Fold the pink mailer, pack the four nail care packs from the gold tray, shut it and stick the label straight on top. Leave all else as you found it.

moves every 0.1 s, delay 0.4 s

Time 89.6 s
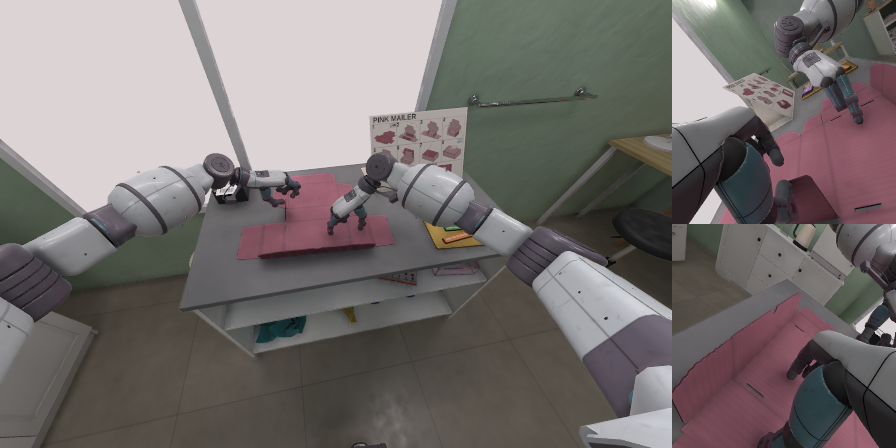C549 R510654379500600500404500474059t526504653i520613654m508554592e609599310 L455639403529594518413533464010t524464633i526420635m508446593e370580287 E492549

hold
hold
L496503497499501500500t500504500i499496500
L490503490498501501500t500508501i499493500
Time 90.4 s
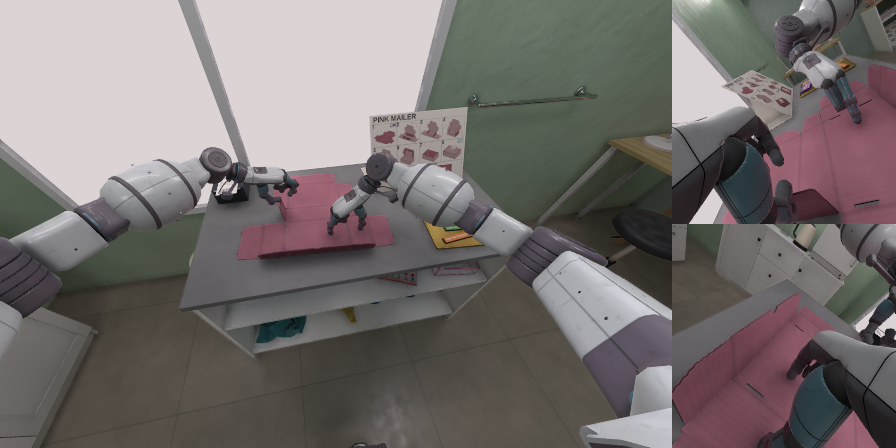C549 R510654379500600500404500474059t526504653i520613654m508554592e609599310 L453637402526595517412531464011t524464634i526419635m508446593e368578286 E492549

L468510473496501502500e479494474
L466516474497501501500e481498473
L465519477
L466522479499502500500
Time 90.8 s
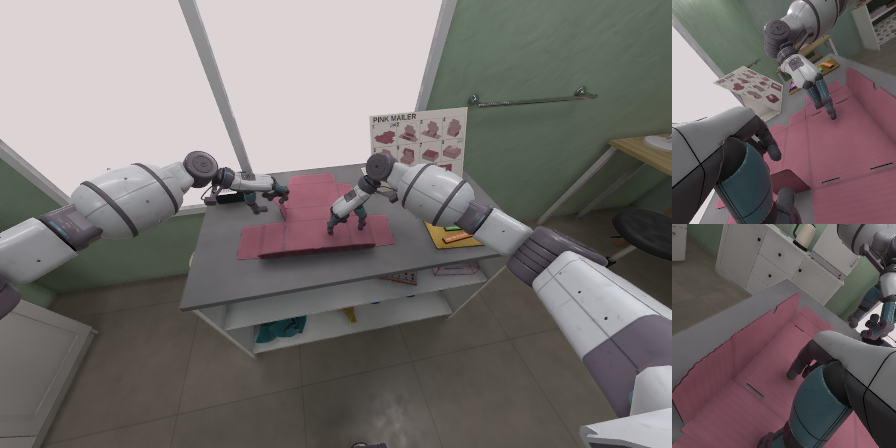C549 R510655379500600500404500474059t526504653i520613654m508554592e609599310 L443637390521597511410524464026t524474634i525409635m508446593e359575278 E492549

L470524484500502499500
L475523489500501497500
L484520494500500497500
L492515499500500497500
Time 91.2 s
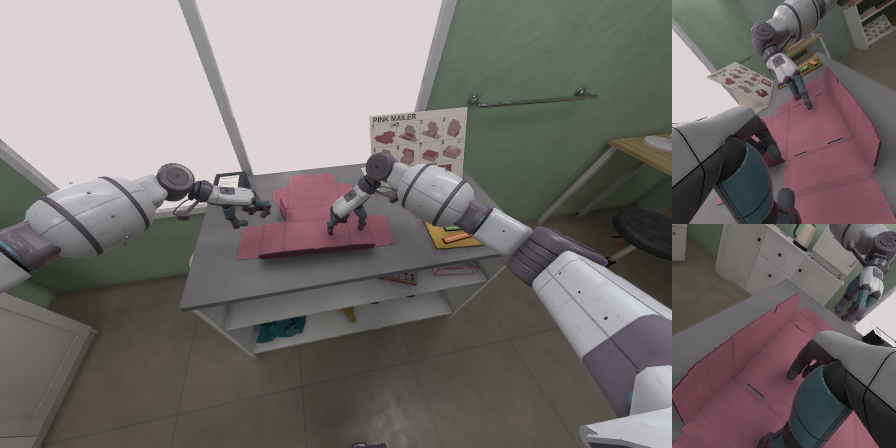C549 R510655379500600500404500474059t526504653i520613654m508554592e609599310 L428642378519598508409521464026t524474633i525409635m508446593e351573266 E492549

L497509502
hold
L500502504
hold
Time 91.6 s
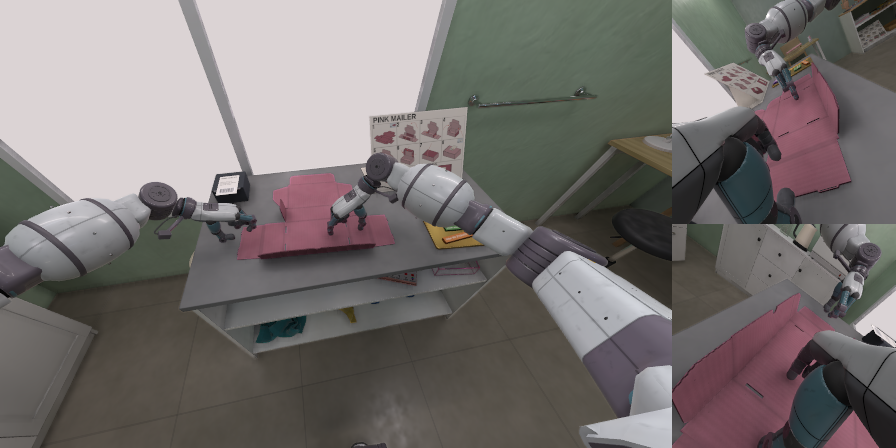C549 R510655379500600500404500474059t526504653i520613654m508554592e609599310 L417651371523597509409525466026t524474633i525409635m508446593e348578258 E492549

hold
hold
hold
L501501503e499497500
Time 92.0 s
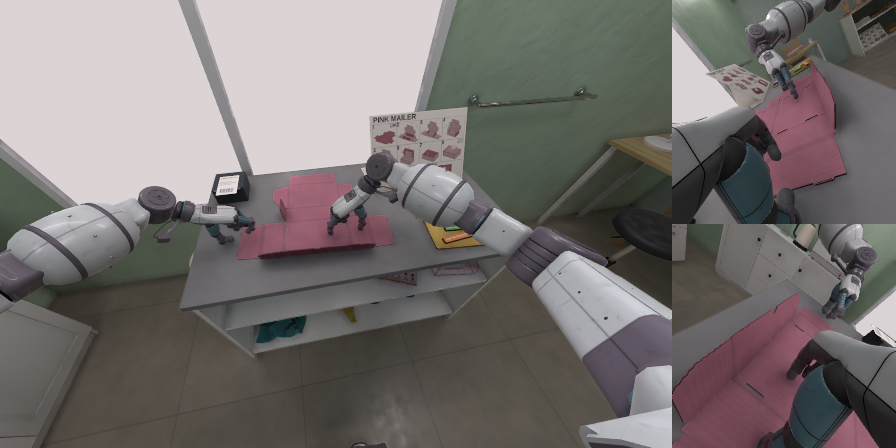C549 R510655379500600500404500474059t526504653i520613654m508554592e609599310 L417652371524597509410526466026t524474633i525409635m508446593e348579258 E492549

Le499497500
L500502503
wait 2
L501509501500499500500
R502522500 L502515500
